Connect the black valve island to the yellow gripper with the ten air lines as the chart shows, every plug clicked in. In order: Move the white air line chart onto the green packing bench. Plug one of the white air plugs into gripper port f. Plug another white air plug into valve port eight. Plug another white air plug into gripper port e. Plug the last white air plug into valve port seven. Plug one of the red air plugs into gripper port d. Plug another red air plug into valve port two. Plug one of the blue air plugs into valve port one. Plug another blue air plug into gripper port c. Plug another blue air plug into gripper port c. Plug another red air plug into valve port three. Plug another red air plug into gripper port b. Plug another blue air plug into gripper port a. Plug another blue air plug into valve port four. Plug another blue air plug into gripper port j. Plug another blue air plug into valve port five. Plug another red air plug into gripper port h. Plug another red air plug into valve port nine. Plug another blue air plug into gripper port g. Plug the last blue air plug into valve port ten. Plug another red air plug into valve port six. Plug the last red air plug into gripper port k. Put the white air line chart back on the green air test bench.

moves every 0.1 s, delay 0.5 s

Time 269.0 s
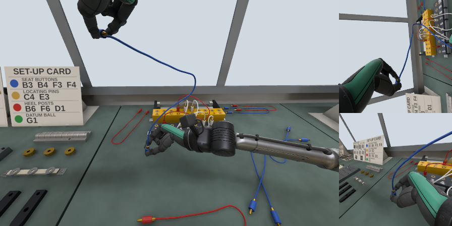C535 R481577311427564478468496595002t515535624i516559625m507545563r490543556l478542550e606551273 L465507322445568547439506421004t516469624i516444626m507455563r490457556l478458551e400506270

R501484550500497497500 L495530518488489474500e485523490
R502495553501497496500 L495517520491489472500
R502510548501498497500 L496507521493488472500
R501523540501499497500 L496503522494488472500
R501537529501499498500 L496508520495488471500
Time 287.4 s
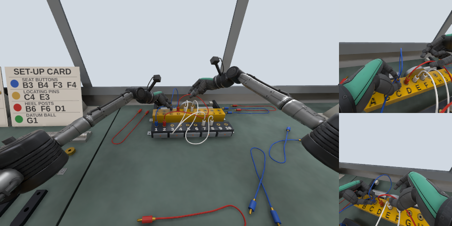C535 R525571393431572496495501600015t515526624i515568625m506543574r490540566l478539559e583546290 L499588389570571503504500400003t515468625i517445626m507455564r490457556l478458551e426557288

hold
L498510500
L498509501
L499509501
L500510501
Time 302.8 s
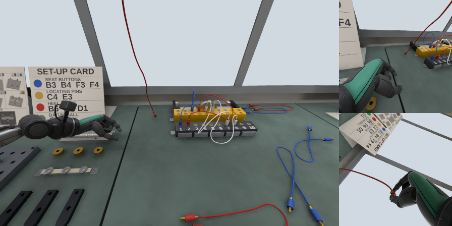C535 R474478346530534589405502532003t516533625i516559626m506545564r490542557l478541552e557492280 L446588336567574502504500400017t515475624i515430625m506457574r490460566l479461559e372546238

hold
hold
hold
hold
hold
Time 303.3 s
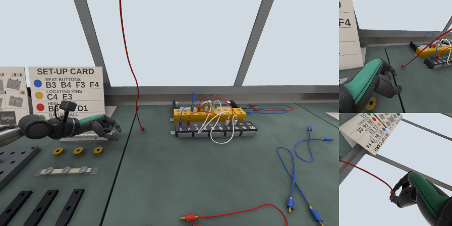C535 R474478346530534589405502532003t516533625i516559626m506545564r490542557l478541552e557492280 L446588336567574502504500400017t515475624i515430625m506457574r490460566l479461559e372546238

hold
hold
hold
hold
hold
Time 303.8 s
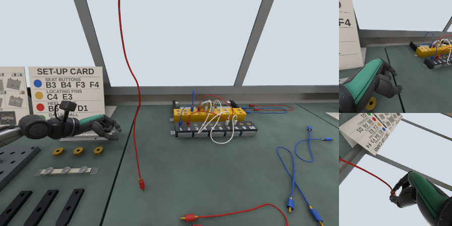C535 R474478346530534589405502532003t516533625i516559626m506545564r490542557l478541552e557492280 L446588336567574502504500400017t515475624i515430625m506457574r490460566l479461559e372546238

hold
hold
hold
hold
hold
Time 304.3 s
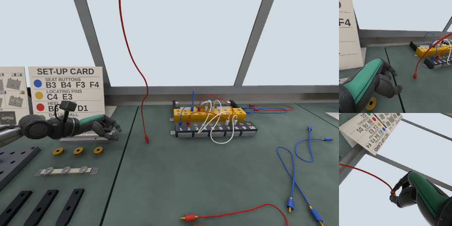C535 R474478346530534589405502532003t516533625i516559626m506545564r490542557l478541552e557492280 L446588336567574502504500400017t515475624i515430625m506457574r490460566l479461559e372546238

hold
hold
hold
hold
hold
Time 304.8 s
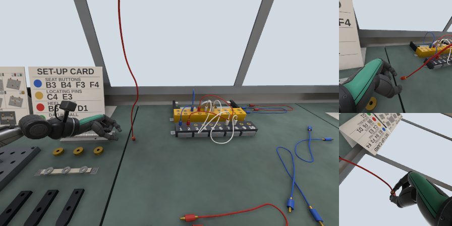C535 R474478346530534589405502532003t516533625i516559626m506545564r490542557l478541552e557492280 L446588336567574502504500400017t515475624i515430625m506457574r490460566l479461559e372546238

hold
hold
hold
hold
hold
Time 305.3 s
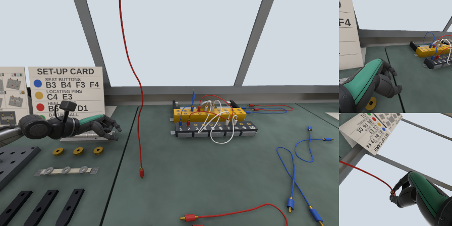C535 R474478346530534589405502532003t516533625i516559626m506545564r490542557l478541552e557492280 L446588336567574502504500400017t515475624i515430625m506457574r490460566l479461559e372546238

hold
hold
hold
hold
hold
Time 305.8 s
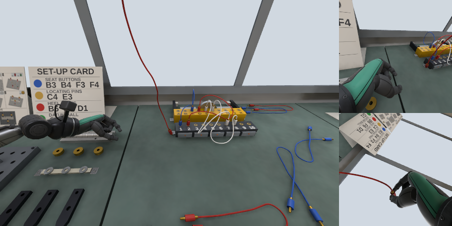C535 R474478346530534589405502532003t516533625i516559626m506545564r490542557l478541552e557492280 L446588336567574502504500400017t515475624i515430625m506457574r490460566l479461559e372546238

hold
hold
hold
hold
hold
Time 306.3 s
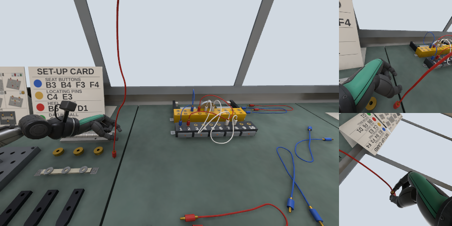C535 R474478346530534589405502532003t516533625i516559626m506545564r490542557l478541552e557492280 L446588336567574502504500400017t515475624i515430625m506457574r490460566l479461559e372546238

hold
hold
hold
hold
hold
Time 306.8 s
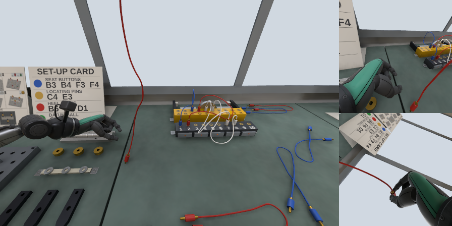C535 R474478346530534589405502532003t516533625i516559626m506545564r490542557l478541552e557492280 L446588336567574502504500400017t515475624i515430625m506457574r490460566l479461559e372546238

hold
hold
hold
hold
hold
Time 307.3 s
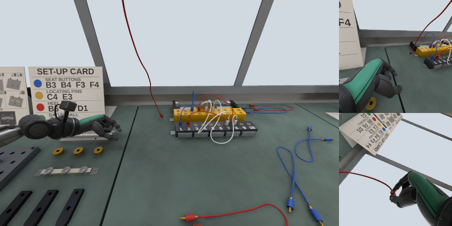C535 R474478346530534589405502532003t516533625i516559626m506545564r490542557l478541552e557492280 L446588336567574502504500400017t515475624i515430625m506457574r490460566l479461559e372546238

hold
hold
hold
hold
hold
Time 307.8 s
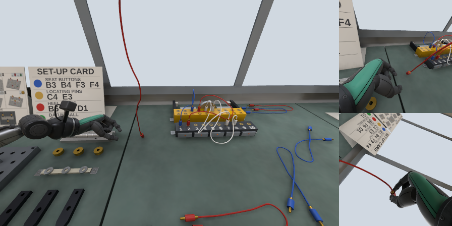C535 R474478346530534589405502532003t516533625i516559626m506545564r490542557l478541552e557492280 L446588336567574502504500400017t515475624i515430625m506457574r490460566l479461559e372546238

hold
hold
hold
hold
hold
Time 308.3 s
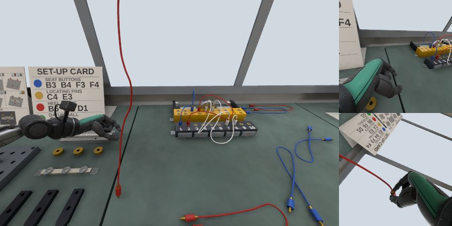C535 R474478346530534589405502532003t516533625i516559626m506545564r490542557l478541552e557492280 L446588336567574502504500400017t515475624i515430625m506457574r490460566l479461559e372546238

hold
hold
hold
hold
hold
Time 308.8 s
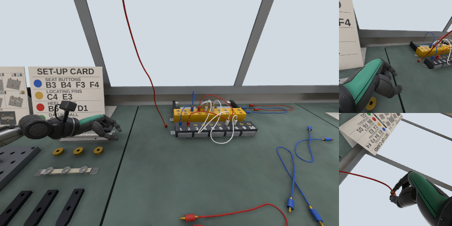C535 R474478346530534589405502532003t516533625i516559626m506545564r490542557l478541552e557492280 L446588336567574502504500400017t515475624i515430625m506457574r490460566l479461559e372546238

R500503500
R500505500
R500504500
hold
hold
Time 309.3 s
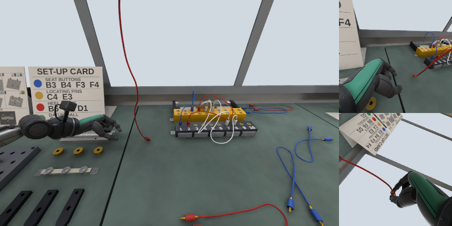C535 R474478346530534589405502532003t516533625i516559626m506545564r490542557l478541552e557492280 L446588336567574502504500400017t515475624i515430625m506457574r490460566l479461559e372546238

hold
hold
hold
hold
hold
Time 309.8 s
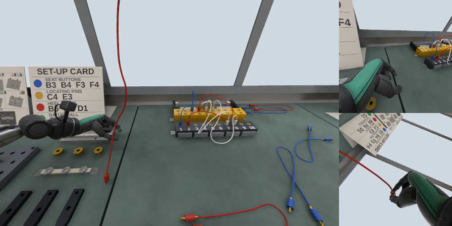C535 R473480346530534589405502532003t516533625i516559626m506545564r490542557l478541552e558492280 L446588336567574502504500400017t515475624i515430625m506457574r490460566l479461559e372546238

hold
hold
hold
hold
hold
